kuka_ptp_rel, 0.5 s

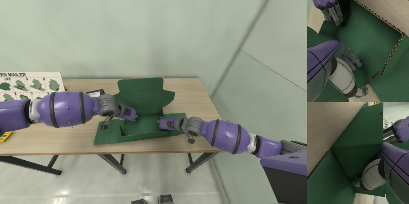R joints 31 52 -61 108 33 -18 -42, 421 -117 24, 70 2 -71, 4 100 6, 0, tips 12 39 124, 21 51 124, 6 51 125, -10 43 56. L joints 85 41 -106 106 51 -47 -21, 448 102 70, 46 33 -82, -2 93 36, 46, tips 15 -16 125, 24 -78 126, 6 -77 125, -10 -40 66. Torso joints 536. Base. Camera 86 -10 572, 68 -9 -73, -14 -99 0

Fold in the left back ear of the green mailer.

R: PTP_REL {A1 0.03, A2 -0.02, A3 -0.03, A4 -0.05, A5 0.07, A6 0.01, A7 -0.05}
R: GRIP(0.4)
L: PTP_REL {A1 -2.26, A2 -0.30, A3 1.28, A4 -3.60, A5 -2.80, A6 7.89, A7 -2.07}
L: GRIP(46.6)
